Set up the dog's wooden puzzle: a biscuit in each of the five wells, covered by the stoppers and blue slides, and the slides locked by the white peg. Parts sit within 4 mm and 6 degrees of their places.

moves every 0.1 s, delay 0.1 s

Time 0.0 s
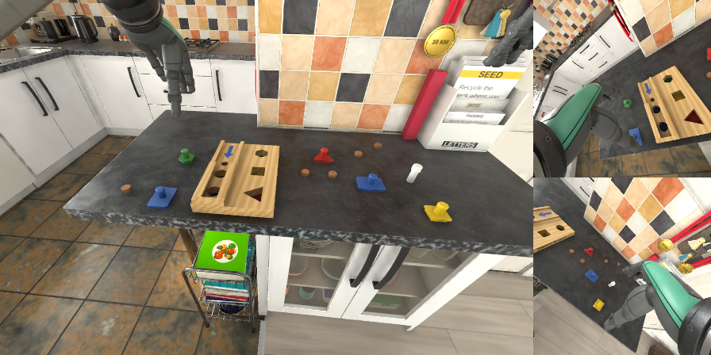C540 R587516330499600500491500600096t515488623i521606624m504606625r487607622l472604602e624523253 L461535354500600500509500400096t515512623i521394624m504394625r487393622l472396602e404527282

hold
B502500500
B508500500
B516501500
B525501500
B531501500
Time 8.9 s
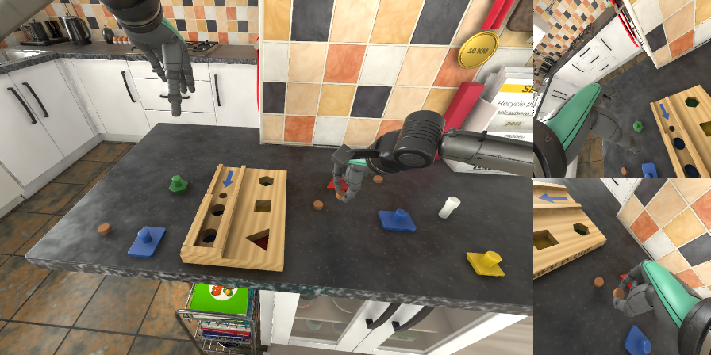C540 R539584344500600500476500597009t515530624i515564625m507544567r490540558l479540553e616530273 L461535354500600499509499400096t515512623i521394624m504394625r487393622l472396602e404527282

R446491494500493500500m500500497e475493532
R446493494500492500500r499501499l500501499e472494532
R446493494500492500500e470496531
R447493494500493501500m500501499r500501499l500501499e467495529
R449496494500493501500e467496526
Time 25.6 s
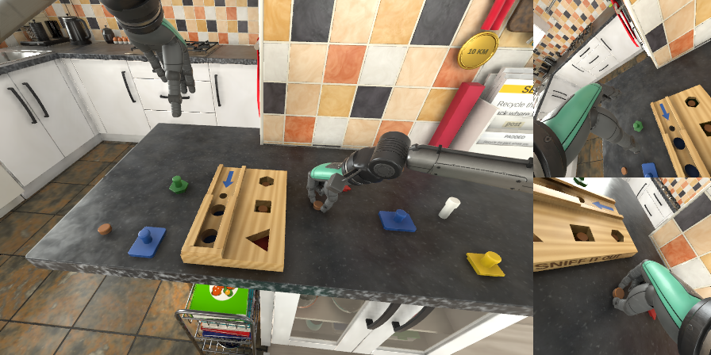C540 R533598348500600500443500582010t515529625i515564627m506543574r490540566l479539560e613535277 L461535354500600500509500400096t515512623i521394624m504394625r487393622l472396602e404527282

R500500500t501509497r500500497
R500493500t501512497i501490497m500500497l501500497
R498484498500499500500t501511498m500500497r500500497l500500497
R490474491500495500500t501510498m500500497r500500497
R480470482500491500500e498488502
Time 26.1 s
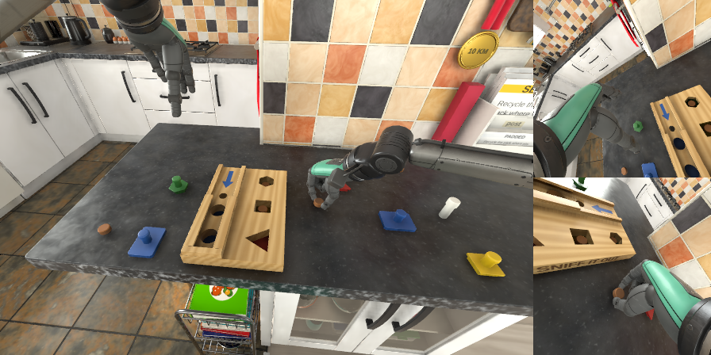C540 R532592346500600500441500580009t515530625i515564626m507544570r491540562l479540556e613534276 L461535354500600499509499400096t515512623i521394624m504394625r487393622l472396602e404527282

R469473474500487500500m500500497r500500497l500501498
R462480468500484500500
R458487465499483500500
R458490464499482500500m500500497r499501498l500501498
R458492464500482500500e484494517
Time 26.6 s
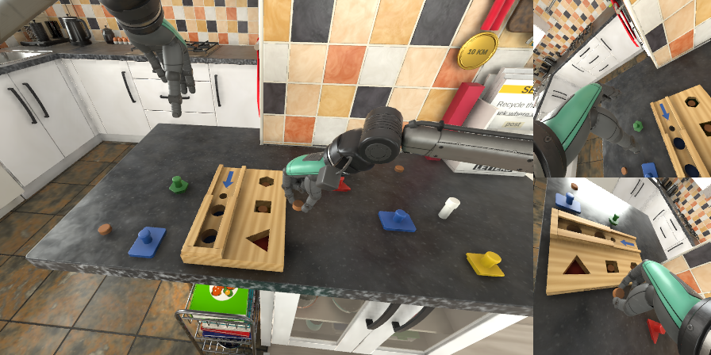C540 R513583331500600500421501562009t515530625i515563625m507544566r490540559l479541553e609530281 L461535354500600500509499400096t515512623i521394624m504394625r487393622l472396602e404527282

R459494465500483500500e482494518
R466499471500486500500m500501498r500501499l500501498e483497516
R474503478499489501500e487500512
R486508488499493501500
R495510495r500501499
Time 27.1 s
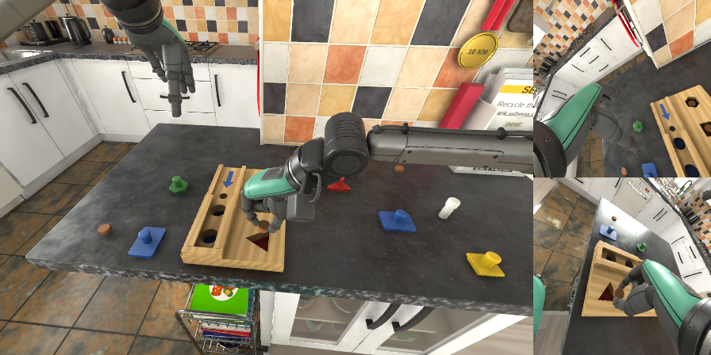C540 R498583318500600500409500542010t515530625i515563625m507545563r490541557l478542551e602529288 L461535354500600500509500400096t515512623i521394624m504394625r487393622l472396602e404527282

R500507500500500500500
R501504500
hold
hold
hold
R499504502t500508498i501492498r500501500l500500501
